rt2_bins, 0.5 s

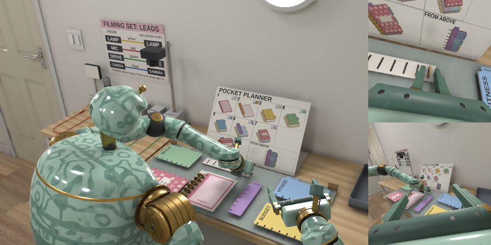R 412 -394 1084, 67 74 -7, 74 -66 12, 110. L 674 -48 839, 70 15 -70, 20 -98 0, 22. Base. Camera -329 -786 1739, 60 64 -48, 71 -71 -7

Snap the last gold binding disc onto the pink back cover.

0 128 128 128 128 128 128 0 128 128 127 128 128 128 254 128 128 128
